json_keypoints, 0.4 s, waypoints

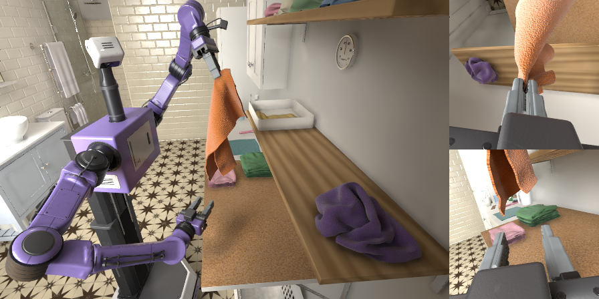R 421 -165 1063, 29 95 7, 96 -29 -1, 44. L 466 -7 1502, 42 -27 -87, 24 95 -18, 6. Base. Camera 597 -817 1647, -12 87 -47, 99 12 -3
{"right": {"points": [385.8, -278.9, 1054.1, 390.4, -155.2, 1063.0, 451.5, -173.9, 1062.2]}, "left": {"points": [415.9, 25.5, 1606.1, 469.4, 5.2, 1499.8, 463.2, -19.1, 1504.4]}, "base": [0.0, 0.0, 0.000]}

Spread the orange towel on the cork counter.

{"right": {"points": [395.0, -275.1, 1039.2, 392.2, -152.2, 1056.6, 454.3, -167.3, 1055.8]}, "left": {"points": [414.7, 27.5, 1606.6, 465.9, 4.3, 1499.8, 466.7, -19.1, 1508.2]}, "base": [0.1, 0.0, 0.000]}
